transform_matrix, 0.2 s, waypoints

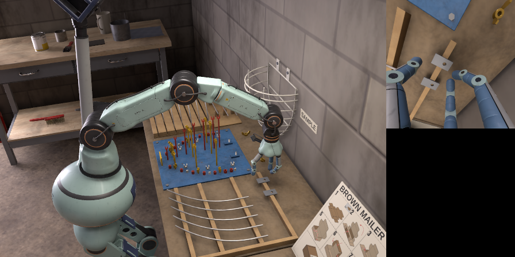R 618 -134 876, 0 1 -100, 100 0 0, 46, tips 0 -69 147, 10 6 147, -10 6 147. Base. Camera 125 -1310 1871, 14 84 -53, 98 -20 -7
matrix: -0.001 1.000 -0.004 0.618 1.000 0.001 0.007 -0.134 0.007 -0.004 -1.000 0.876; gripper: 0.046; thumb: 0.000 -0.069 0.147; index: 0.010 0.006 0.147; middle: -0.010 0.006 0.147
base: 0.000 0.000 0.000

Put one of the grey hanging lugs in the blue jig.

matrix: 0.001 1.000 0.003 0.619 1.000 -0.001 0.007 -0.135 0.007 0.003 -1.000 0.864; thumb: 0.000 -0.069 0.146; index: 0.011 0.006 0.147; middle: -0.011 0.006 0.147
